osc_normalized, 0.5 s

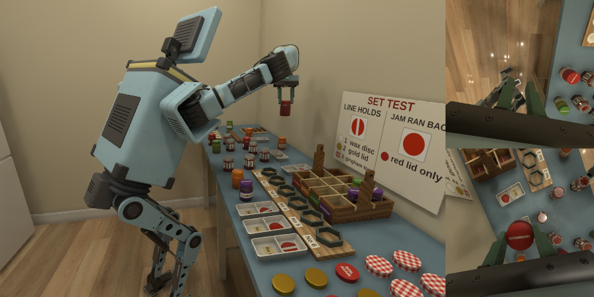R 567 -295 312, -17 -21 -96, -77 64 0, 46. L 330 312 224, -1 0 -100, 75 -66 -1, 22. Base. Camera -410 -960 460, 62 72 -32, 76 -65 -1

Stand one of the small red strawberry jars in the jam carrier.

[-0.107, -0.219, 0.000, -0.003, -0.013, -0.577, 0.34, 0.000, 0.000, 0.000, 0.000, 0.000, 0.000, 0.60, 0.000, 0.000, 0.000]
